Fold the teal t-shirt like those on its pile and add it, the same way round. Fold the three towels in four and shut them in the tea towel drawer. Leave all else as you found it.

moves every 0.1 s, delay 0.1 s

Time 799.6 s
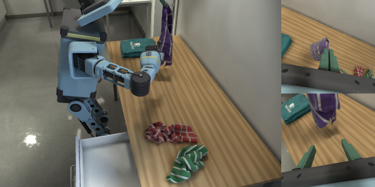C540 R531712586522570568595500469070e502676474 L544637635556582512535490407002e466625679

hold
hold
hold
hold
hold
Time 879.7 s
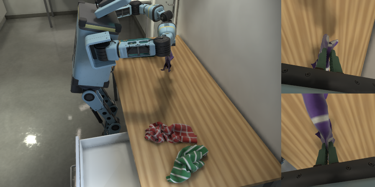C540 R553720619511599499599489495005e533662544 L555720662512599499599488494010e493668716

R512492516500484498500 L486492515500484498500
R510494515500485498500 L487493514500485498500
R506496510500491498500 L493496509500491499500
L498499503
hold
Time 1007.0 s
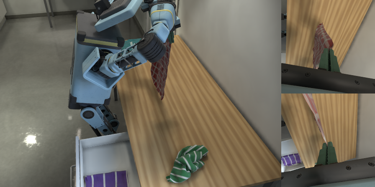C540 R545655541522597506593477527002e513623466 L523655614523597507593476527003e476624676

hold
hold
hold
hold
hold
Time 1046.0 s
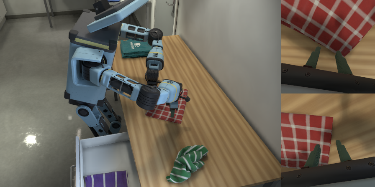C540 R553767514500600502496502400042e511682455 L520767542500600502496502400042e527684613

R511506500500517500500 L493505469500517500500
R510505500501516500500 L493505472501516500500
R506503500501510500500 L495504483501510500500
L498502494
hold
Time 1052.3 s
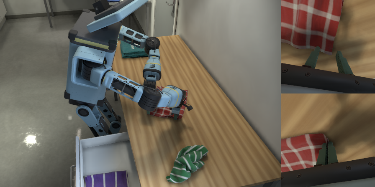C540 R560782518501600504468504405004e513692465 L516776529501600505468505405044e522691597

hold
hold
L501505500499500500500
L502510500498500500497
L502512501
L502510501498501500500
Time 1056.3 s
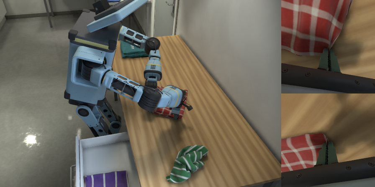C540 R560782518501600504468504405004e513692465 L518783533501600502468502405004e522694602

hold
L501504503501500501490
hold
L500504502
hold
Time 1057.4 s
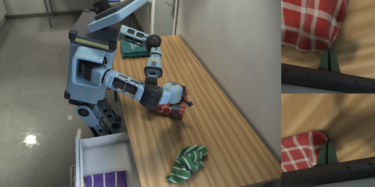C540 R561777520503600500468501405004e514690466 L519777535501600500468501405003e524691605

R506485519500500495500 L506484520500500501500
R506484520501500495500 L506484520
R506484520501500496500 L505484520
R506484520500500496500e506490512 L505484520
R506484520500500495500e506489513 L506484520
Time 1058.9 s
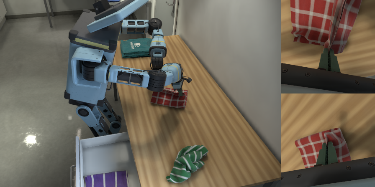C540 R573761555528596500468510406004e522683490 L530762570501600501467501405003e527676640

R503509514500499494500 L505506514
hold
hold
hold
hold
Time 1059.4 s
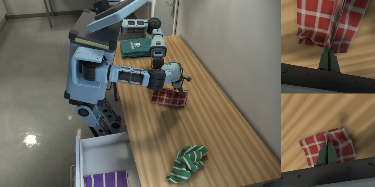C540 R574763560531595501468511406004e522686496 L531764575502600501468501405003e526677645

R500504502499498495500 L503499501497499496500
R501506503498498493500 L504500503495499489500
R501506504498498492500 L504500503495500486500
R501505505499498494500 L503501504495500486500
R502506508499499496500 L503504507496500489500
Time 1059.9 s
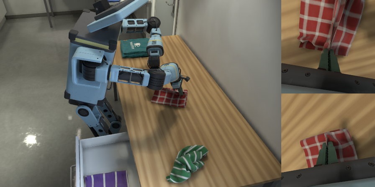C540 R575765561538592500471512405004e522686497 L533764576517598494468500405003e525677649

R504508511 L503507511497500493500
R506510516 L504509515
R507510518 L505511518499500499500e494501514
R506511518 L505512519
R506511518500500499500 L505512519
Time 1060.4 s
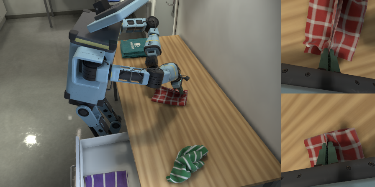C540 R577769569540592499472511405004e521690506 L536769583526596490468499405003e522679656

R506512518 L505512519
R506512518 L505513518
R506512518 L505513518
R506511517 L505512517
R504507510 L503507511
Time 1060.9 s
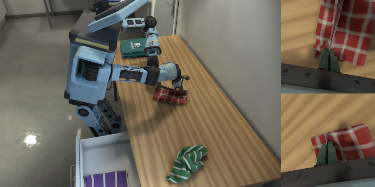C540 R581776579540592499472511405004e516697520 L539775593526596490468499405003e518681663

hold
R501500500
hold
hold
hold
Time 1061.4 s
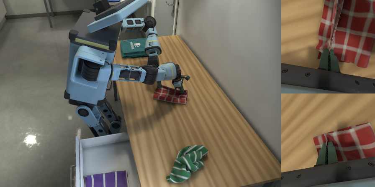C540 R581777580540592499472512405004e514698525 L539776595526596490468499405003e517682665

R501498500500500501510 L500499503500500500510
R501496500500501501521 L501499505500500499523
R501495501500501501500 L501499507
R500496502500501502533 L501499507500500499519
R500495501 L501498507
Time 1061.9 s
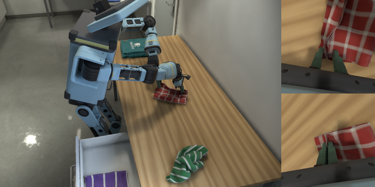C540 R582775581539592499471511405004e514698526 L540776597527596490468499405033e516681667

R500493501501501501538 L501496506500500500507
R500483499e509486490 L500484505
R498472495500500501527e513478482 L500471504500500500503
R496470488499500503500e513478476 L500469504501500501500
R492477481499500505500e512483472 L501475505501500503500
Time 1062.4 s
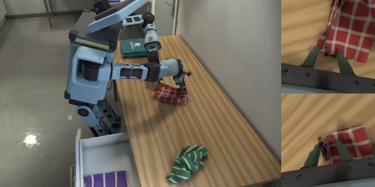C540 R581766579537593499470511405045e517692522 L540767600527596490468500405050e514676671

R489486473499500508500e512487467 L502483506502500505500
R487489467499500509504e510489465 L503487506502500506500
R485492464498501510500e507492465 L503489506502500506500
R485492464498501510500e505492467 L504488506502500506500
R482494466498500511500 L505492505502500506500
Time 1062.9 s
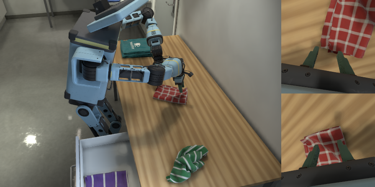C540 R574758564523597497468504405049e522685505 L542759603519598494468500405050e513668672

R479494469499500510500 L511493503501500506500
R474497474500500508500 L517495501501500506500
R470499477501500506500 L523498499502500505500
R467500479501500505500 L526499497502500505500e512498482
R466500480501500505500 L527500496501500505500e512500481
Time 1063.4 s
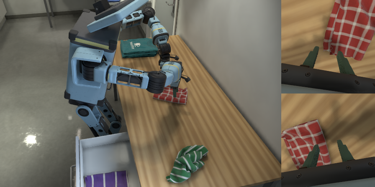C540 R560756549509600497468500405049e521683486 L550756604508600497468500405050e516666669

R466501481501500506500 L528500496501500504500
R466501484502500505500e495498475 L528501495502500504500
R467502492501500504500 L528501489501500503500
R469503500501500503500 L527502483501500502500
R470504508 L527504479
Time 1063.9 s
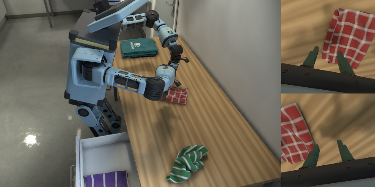C540 R542757542501600500468500405049e518682472 L565757599500600500468500405050e522668657

R471505513 L527505475
R471506516 L526505473
R473506517 L524505472
R480506519e503504517 L518506471
R488507520501500500500e503504519 L511507468
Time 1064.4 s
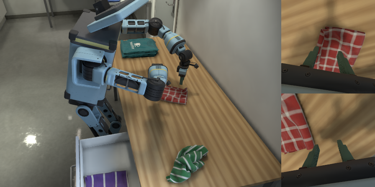C540 R527760550500600500468500405049e519686475 L578760585500600500468500405050e528675638

R498507522 L503507466501500499500
R504508522502500500500 L496508465502500499500
R508507523502500499500 L493507464502500499500
R508508523502500499500 L492508464502500499500
R508508524502500499500 L491508463502500499500
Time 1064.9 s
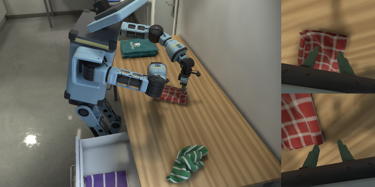C540 R528764562501600502468502405049e520689486 L577764566500600503468503405050e528680620

R508507521502500499500 L492507466502500499500
R505504513 L495505479
R502501505501500500500
hold
hold
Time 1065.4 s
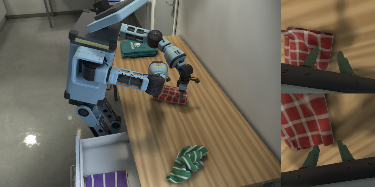C540 R531766569501600505468505405049e520692493 L574766555501600505468505405050e526683607

hold
hold
L500499500
hold
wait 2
R501509500 L501509500
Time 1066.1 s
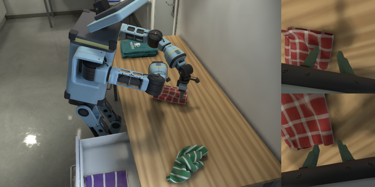C540 R531766569501600505468505405049e520692493 L574766555501600505468505405050e526683608

R501518500e498507504 L501519501
R501522499e498509504 L501524501
R502521500 L502522500
R501522500 L501523500
R501519500 L502520501
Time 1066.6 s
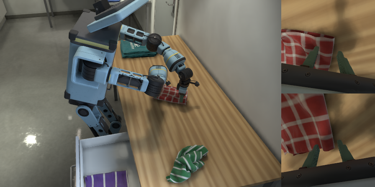C540 R531775569501600505468505405049e519696494 L574775555501600505468505405050e525689604

R501512499 L501513500
hold
L500500500
hold
hold
R500501500 L500501500
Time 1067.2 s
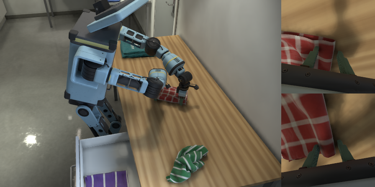C540 R532780569501600505468505405049e518699495 L574781555501600505468505405050e523694601

R500502500 L500502500
R500503500 L500503500
R500503500 L500503500
R500503500 L500503500
R500503500 L500503500
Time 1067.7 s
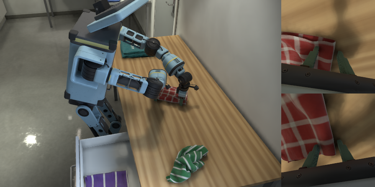C540 R532781569501600505468505405049e518700495 L574782555501600505468505406050e522694601

R500502500499500500500 L500503500
R500502500 L501503500
L501502500
L500502500
hold
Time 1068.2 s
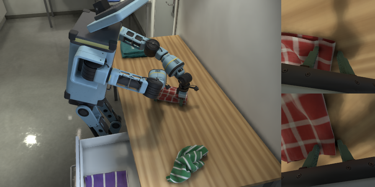C540 R532782569501600504468505405049e518700496 L574783555501600505468505405050e521696599

hold
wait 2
R500502500 L500501501499499500500
L500502500
R500502500500500500495 L501502501499500500494
R500502501
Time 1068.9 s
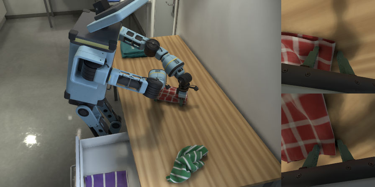C540 R532782569502600505468505405049e518700496 L574783555501600504468504405050e521696600

R501502502499500500494 L501502502500500500489
R501502502 L501502502
R501502502499500500490 L501502503499500500490
R501502503500500500490 L501502504
R501502503499500500496 L501503504500500500496
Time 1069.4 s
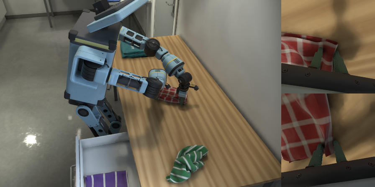C540 R532781571502600505468505405029e518700497 L575783557502600504468504405028e522696601

R501502503 L502503504500500500500
R501502503500500500493 L502502504500500500491
R502502503 L502502505
R502502503500501500493 L502502505500500500495
R501502504 L502502505
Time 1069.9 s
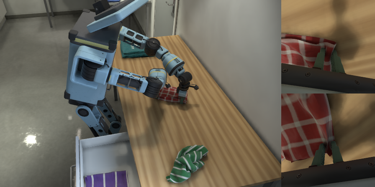C540 R533781572502600505468505405013e518700498 L575783558502600504468504405015e522695602

R501502504500500500497 L502503505500500500493
R501502504 L502502505500500500493
R501502504500500500495 L501503505500500500494
R502502505500500500495 L502503505500500500494
R502502504 L502503505500500500494
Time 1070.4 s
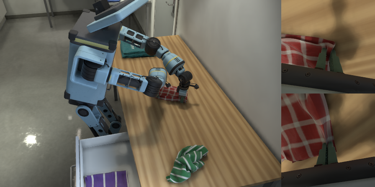C540 R533781574502600504468505406003e518700500 L576783560502600504468504405011e523695604

L501503504
hold
hold
R500499500500500500513
R500497499501500500540
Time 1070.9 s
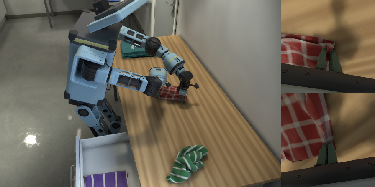C540 R533781574502600505468505406010e518701501 L576783560502600504468504405011e523695605

R500496498502500500533
R500497497503500499521
R500500498
R500503499
R500503499
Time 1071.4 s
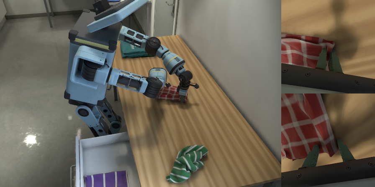C540 R533780573503600508468508406051e518700498 L576783560502600504468504405010e523695605

hold
hold
hold
R500501500
R500502501501500500500
R501504501
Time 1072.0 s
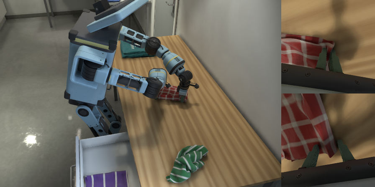C540 R533781573503600508468508406051e518701498 L576783560502600504468504405010e523695605

R501504500
R500504500
R500504501
hold
hold
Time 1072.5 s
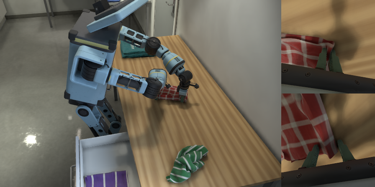C540 R533782573503600508468508406051e517701498 L576783560502600504468504405010e523695605

hold
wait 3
R500504501501500499493
R501503502
R501503505502500499490
R502503506503500500490
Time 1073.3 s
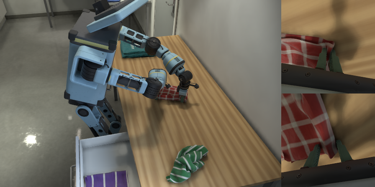C540 R533782574503600508468509406038e517701498 L576783560502600504468504405010e523695605

R501503504503500500494
R502503504503500499500
R502503504502500499494
R502503505503500499500
R502503505504500499492
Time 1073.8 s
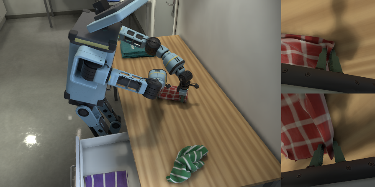C540 R534782575504599512468513406025e517702497 L576783560502600504468504405010e523695605

R501503505504500499500
R501503504502500499494
R501503505
R501503504500500500496
R501503504
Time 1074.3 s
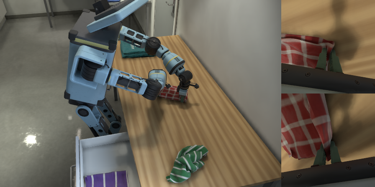C540 R534781577506598516468517407009e517703497 L576783560502600504468504405010e523695605

hold
hold
hold
R500504501
hold
hold
hold
hold
hold
hold
hold
hold
hold
hold
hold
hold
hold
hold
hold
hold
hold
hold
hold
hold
R500505500
hold
R500504500
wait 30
R501500500
hold
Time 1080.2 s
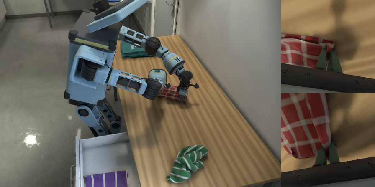C540 R535781578506599516468517407009e517703498 L576783560502600504468504405010e523695605

R500501501500500500495
hold
R500501500
hold
R500501500500500500507
hold
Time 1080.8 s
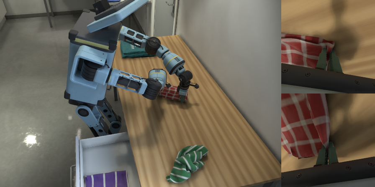C540 R535781578506599516468517407005e517703498 L576783560502600504468504405010e523695605

hold
hold
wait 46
R501501500500500500494
R501501500500500500494
hold
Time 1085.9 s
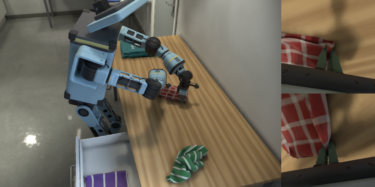C540 R535781578506598516468517407005e517703498 L576783560502600504468504405010e523695605

R500501500
hold
R500501500500500500490
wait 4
R500500501498500501500 L500500503
R500499501497500502500 L500496504
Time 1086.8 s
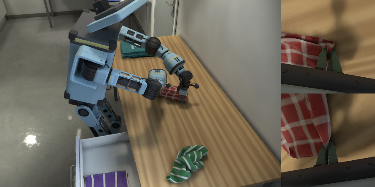C540 R535781578506599516468517407005e517703498 L576783560502600504468504405010e523695605

R501495502495500502500 L501492505499500500500
R501489502493500502500 L500488505498500501500
R501483503493500502500 L502482508498500501500
R501480504493500502500 L502478509498500501500
R503477507494500502500 L502475511
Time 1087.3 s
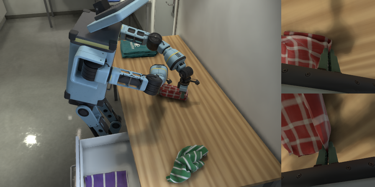C540 R535776579502600506468506405005e518700503 L577776564501600502468502405004e526690612

R503474510495500502500 L502473513499500501500
R504473512 L503471515
R504472514e502483513 L504471515
R504472514e502482513 L504472515
R504472514 L504472515
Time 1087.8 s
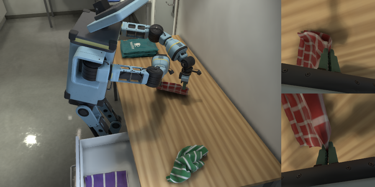C540 R537761585500600500468500405005e519692511 L579761571500600500468500405004e528680622

R504472514 L504473515
R504472513500499500500 L504472515500499500500
R504472513500498500500 L504471515500498500500
R504473512500498500500 L504472515500498500500
R504475511499498500500 L504475514500498500500
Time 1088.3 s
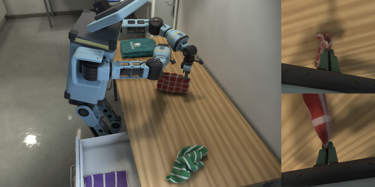C540 R540746592499600500470500405005e520684518 L582745579501600500470500405004e529671631

R503478510 L503478512
R502481508500499500500 L503482510500498501500
R502485506 L502486507
R502489504500499500500 L502489506
R501492504500499500500 L501492504
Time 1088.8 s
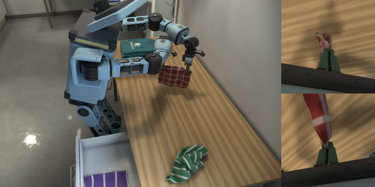C540 R541735597499600500472500404005e519678523 L584735585500600500472500404004e528665636

Re500494502 L501496502
hold
L500500500
hold
hold
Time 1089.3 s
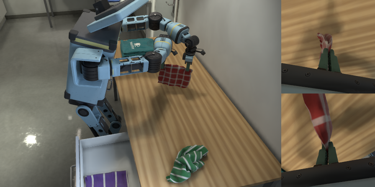C540 R542734597499600500473500404005e519676524 L584733586500600500472500404004e528664637

R500500500
hold
hold
hold
hold
